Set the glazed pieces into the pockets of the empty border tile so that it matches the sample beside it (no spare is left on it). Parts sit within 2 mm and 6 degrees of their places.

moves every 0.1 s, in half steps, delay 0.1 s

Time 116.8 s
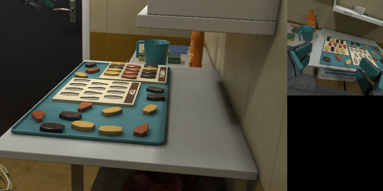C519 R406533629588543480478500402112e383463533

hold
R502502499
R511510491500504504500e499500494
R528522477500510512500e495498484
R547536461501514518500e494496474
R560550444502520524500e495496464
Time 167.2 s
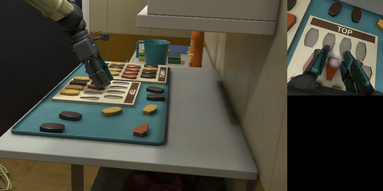C519 R472585542548587495490500401040e370475471

R499476503
R496470514500494500500
R492472530500488500507
R486478552500478500500
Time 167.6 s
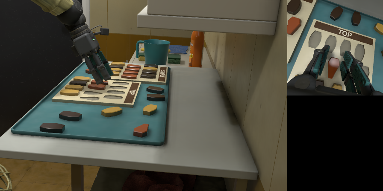C519 R471579546548587498496500400043e368474470

R480484574500468500500
R473490592500460500500
R470492603501456502500
R468494611501452502500
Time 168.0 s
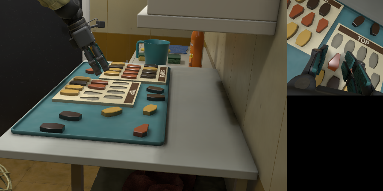C519 R465576567546588513526500403047e371475472

R466500612500452500500
R468508611500452500500
R467514610503452501500
R473518597503458501500
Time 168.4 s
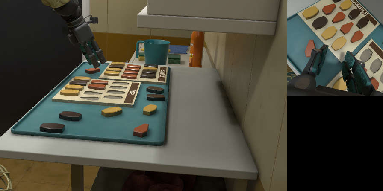C519 R459578588541588526554500416047e380479477

R476520579503466501500
R482520557500474500500
R491520536500484500500
R496512516
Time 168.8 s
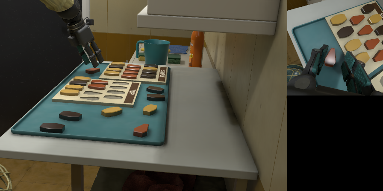C519 R455582600535588533569500428047e388484481

hold
hold
hold
hold
R500502500
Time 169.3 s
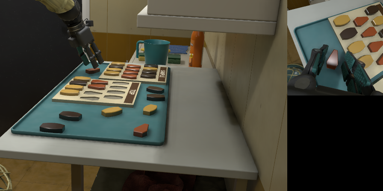C519 R455582601534588534570500428047e389484482

hold
hold
R500500500
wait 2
R500510500500498500500
R498518501
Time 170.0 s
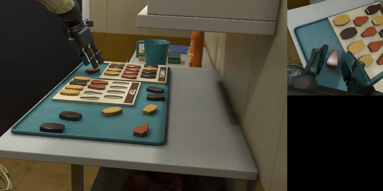C519 R455583601534588534570500429047e389485481

R498518501
R498512501502500499500
R498506501
hold
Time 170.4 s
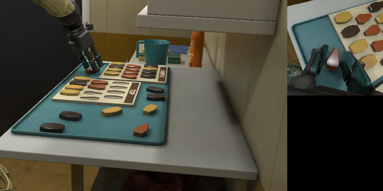C519 R455586601535587535570500429047e390485482

hold
R499500503500500500480
hold
R500500500
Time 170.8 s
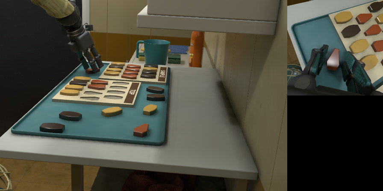C519 R455586601535587535570500429037e390485482

hold
R500498500
R500486500
R501472497
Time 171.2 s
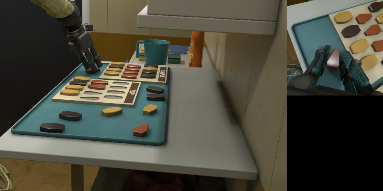C519 R455585601535587535570500429035e389485481

R502466487498504501500
R505466472498512501500
R509470448498520501500
R511474427499524503500
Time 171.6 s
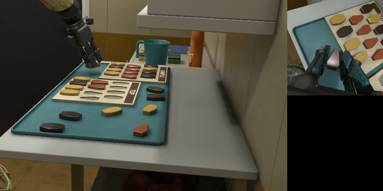C519 R456578593537588530563500422035e384482478

R514478409499532503500
R518480395498536501500
R517484390497538502500
R516492389498540504500
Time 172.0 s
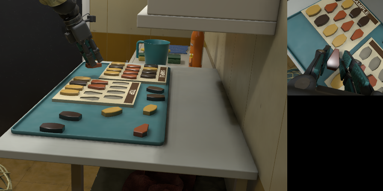C519 R459574573542588521544501410035e373479468

R518500388498540504500
R517504390498540504500
R517506390497540502500
R517510390497538502500
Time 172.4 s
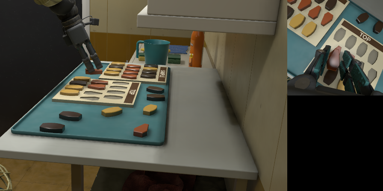C519 R462575549543590508516501401035e364477461

R515514403499534503500
R514516420499528503500
R510518446498520501500
R506520466498514501500
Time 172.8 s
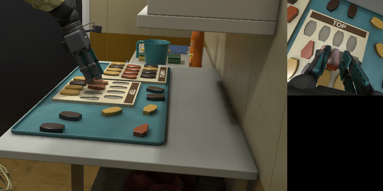C519 R465579532543591499495501400035e360478457

R503518485
R500518496
hold
hold
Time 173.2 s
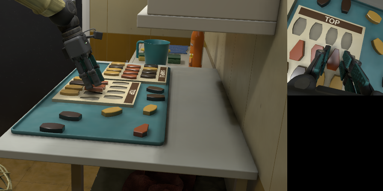C519 R465582530542591497492501400035e361479457

hold
R500500500
hold
R498502501499500505500
R496504500499500510500
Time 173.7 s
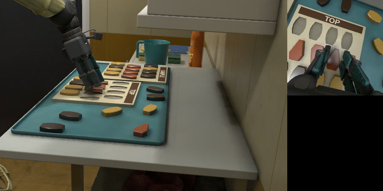C519 R465582530542591497492501400035e361479457

R498506501
R500506500
R503504501
R504504500501500497500
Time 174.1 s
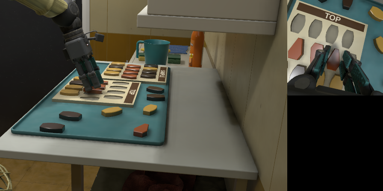C519 R465584530538592497492500400035e362480458

R503504501499500491500
R497506499498500485500
R496506500498500485500
R497506502498498489500e490488506
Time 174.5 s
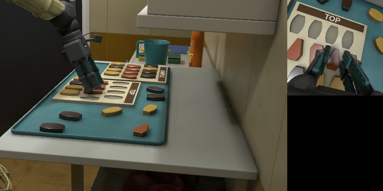C519 R465585529545589496492500400035e361478458

hold
R498500501501500497500
R500500500
hold
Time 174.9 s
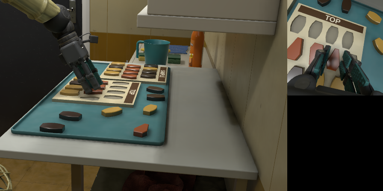C519 R464585530549587497493500400035e360477459

R500500500498500501510
R500500500498500501505
R500500500500500500500
hold
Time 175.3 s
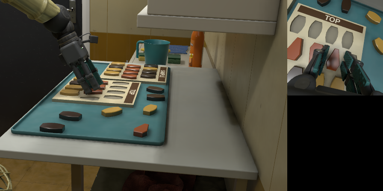C519 R464585530548587496493500400040e360477459

R501498502
R501486502
R502474499
R506468490500502500500
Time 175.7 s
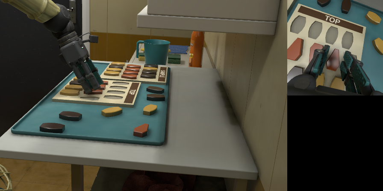C519 R464583529549587496493500400040e359477459

R515470478499504498529
R527476459501506497500
R538482441500508496500
R546486424500510496500
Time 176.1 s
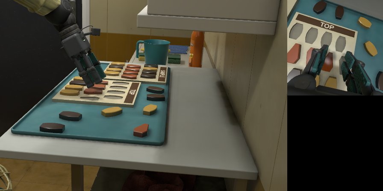C519 R469577523550587495489500401067e356478455

R553488416499510494500
R555490412499512494500
R556492410499512494500
R557494411499512494500
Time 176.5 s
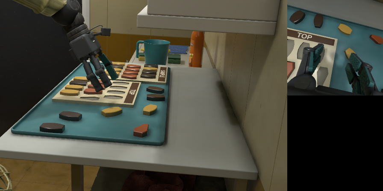C519 R480575504552585490481500402069e355482450

R557496411498512492500
R555502412496514493500
R555506412497514495500
R556510414499512494500
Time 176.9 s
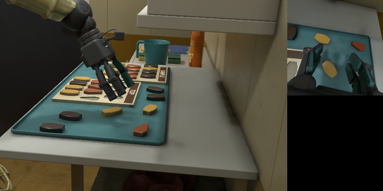C519 R493575483554582484471500404069e358487448

R555516412498512492500
R549518421496510493500
R542520436497508495500
R529518458498506497500
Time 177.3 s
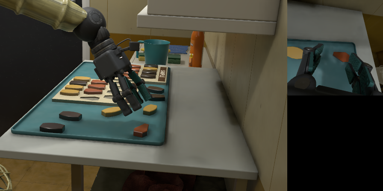C519 R503579465556580479464500407069e362492446

R517518474498504497500
R507510489
hold
hold
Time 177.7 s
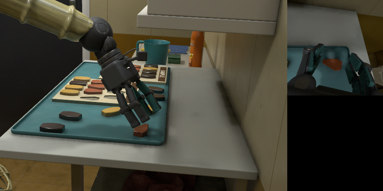C519 R506582462557579477463500407069e364494446

hold
hold
hold
R499498503
hold
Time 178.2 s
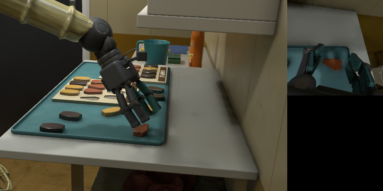C519 R505582462557579477463500407069e364494446

hold
hold
R502510499500502500500
R502520499
R502522499
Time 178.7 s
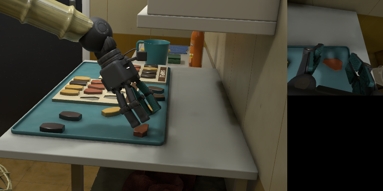C519 R506583462557579477462500408069e365495446

R500514500502500499480
R498506501
R498500501500500500500
R501500502
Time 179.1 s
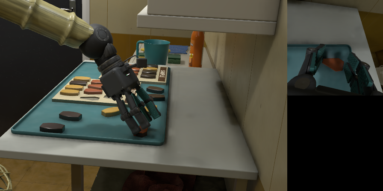C519 R506586461557579477462501408057e365495446

R501498502
R500486500
R499472503500498500500
R494464510500492500500
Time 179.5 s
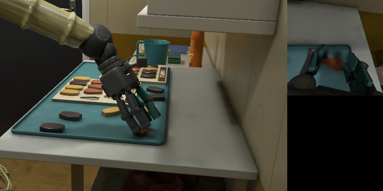C519 R506584461557579477462500408057e364495446

R488464516499486498500
R478470526499474498500
R471476538500464500500
R462480550502454499500
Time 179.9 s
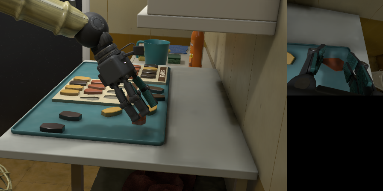C519 R502578466560578485476500403057e357495441

R459484556502446499500
R455488558499444498500
R456492560499442498500
R455494561499442498500
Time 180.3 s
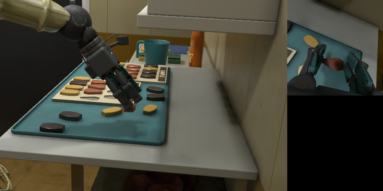C519 R493574479562578511519499402057e347503430

R456496560500442500500
R454498559500442500500
R455500558499442498500
R454502559499444498500
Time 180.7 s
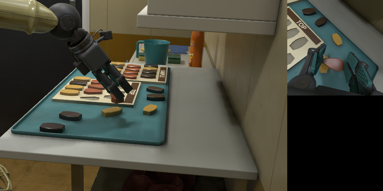C519 R484573490555577532553497415057e343515423

R454504559500444500500
R453506562500442500500
R454508559497442499500
R453510558497442499500
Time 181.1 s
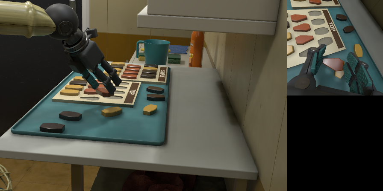C519 R474574503538577551583495444057e345524420

R454512557497444499500
R460514551497450499500
R467514542498458501500
R476516530498470501500
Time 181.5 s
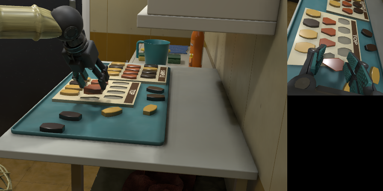C519 R465577514518578559598493479057e351528421

R484518521498480501500
R493518511
R498516504
R500512500
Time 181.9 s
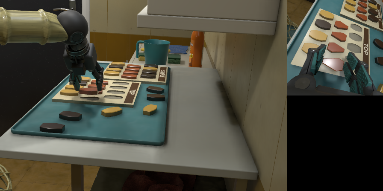C519 R463581517511579561599493491057e353529421

R500504500
hold
hold
R501500502500500496500
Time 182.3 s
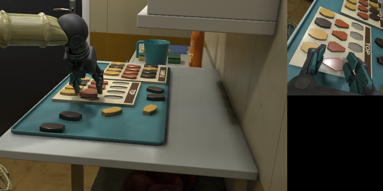C519 R463581517511579561599493491057e353530421

R504504502499500491500
R503506501499500491500
R501506502
R499506503
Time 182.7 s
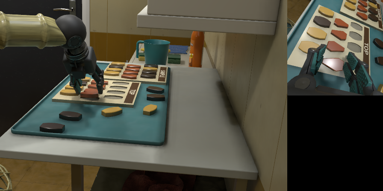C519 R463583517515578560599488491057e352531421

R495504503501500502500
R496502500501500506500
R500502500500500512500
R504504502500500516500
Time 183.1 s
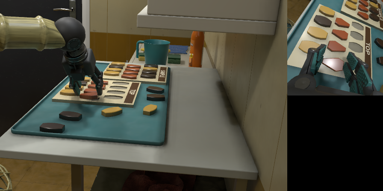C519 R463583517511578561599493491057e353531421

R504506502501500513500
R503504501501500509500
hold
hold
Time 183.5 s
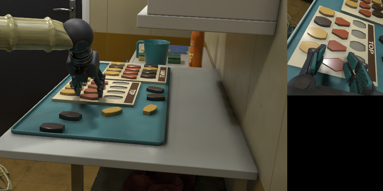C519 R464584517505579561600500491057e356530423

hold
R500500500500500500510
R500500500500500500504
hold
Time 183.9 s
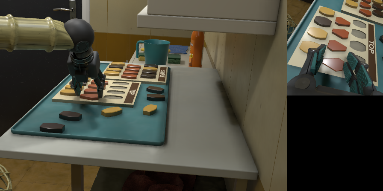C519 R464584517505579561600500491061e356531423

hold
R499492503
R499480503
R499472498500504500500
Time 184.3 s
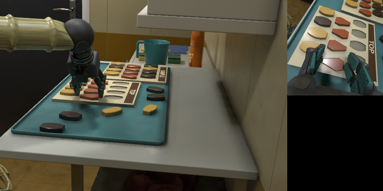C519 R464583517505579561600500491061e356530423

R500472493500512500500
R498480485498522501486
R496488477496532500500
R496492470496544500500
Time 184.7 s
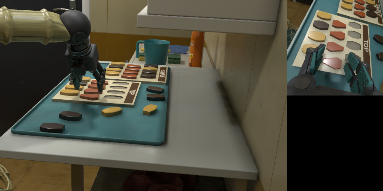C519 R463578514514580559597500476047e350527421

R495494464496552500500
R495494459495558503500
R494494457495558503500
R494496457495560503500
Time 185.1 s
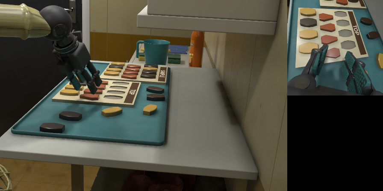C519 R462577507532582548583501444047e339521419

R494498457495560503500
R494498457496558505500
R494500457496560505500
R494502457496560505500
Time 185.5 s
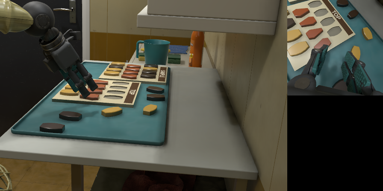C519 R461577496548584525546501411047e331513420

R495502459497558506500
R494502457497560506500
R494504457499560505500
R493508460499556505500
